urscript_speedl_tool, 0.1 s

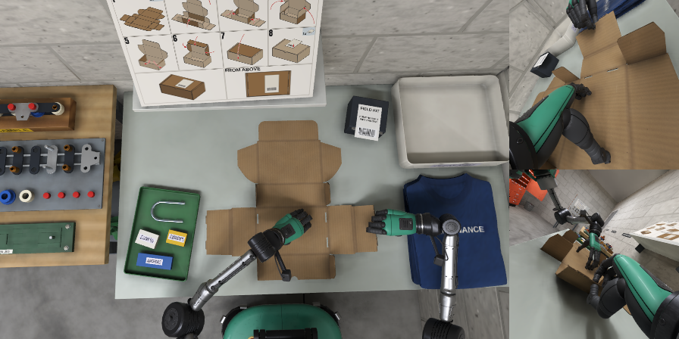R 356 1153 46, -55 83 2, -83 -55 2, 0, tips 18 38 104, 20 53 105, 6 43 66, -10 40 58, -21 40 53. L 116 1202 35, 0 100 1, -86 1 -52, 96, tips 11 20 118, 19 -112 119, 3 -117 117, -12 -117 116, -28 -114 95. Base. Camera 1211, 0 98 20, 100 0 0

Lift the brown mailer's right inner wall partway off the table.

speedl(in_tool([-0.003, 0.006, -0.002, 0.09, -0.02, -0.02]), a=5) # right
rq_move(255) # right
set_thumb([0.000, 0.000, 0.000]) # right
set_index([0.001, -0.011, 0.004]) # right
set_middle([0.000, 0.010, 0.001]) # right
set_ring([0.000, 0.000, 0.000]) # right
set_little([0.000, 0.000, 0.000]) # right
speedl(in_tool([0.000, 0.000, 0.000, 0.00, 0.00, 0.00]), a=5) # left
rq_move(0) # left
set_thumb([0.000, 0.000, 0.000]) # left
set_index([0.000, 0.000, 0.000]) # left
set_middle([0.000, 0.000, 0.000]) # left
set_ring([0.000, 0.000, 0.000]) # left
set_little([0.000, 0.000, 0.000]) # left
set_base([0.000, 0.000, 0.00])
